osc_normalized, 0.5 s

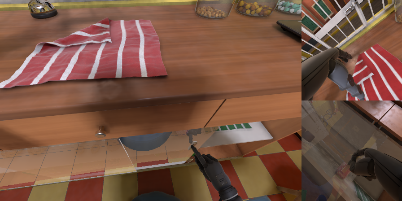R 361 -257 476, 78 7 -63, 60 21 77, 0, tips 35 77 94, 30 112 120, 6 40 65, -13 38 59. L 585 66 1067, 0 0 -100, -100 0 0, 96, tips 17 13 122, 29 -106 123, 6 -107 125, -18 -107 121. Camera 262 -13 1077, 61 -12 -78, -18 -98 0

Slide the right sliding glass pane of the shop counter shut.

[-0.052, -0.654, -0.023, 0.098, -0.114, -0.483, 1.00, 0.000, 0.000, 0.000, -0.001, -0.007, 0.003, 0.000, 0.000, 0.000, 0.000, 0.000, 0.000, -0.001, 0.002, 0.000, 0.000, 0.000, 0.000, -1.00, 0.000, 0.000, 0.000, 0.000, 0.000, 0.000, 0.000, 0.000, 0.000, 0.000, 0.000, 0.000]
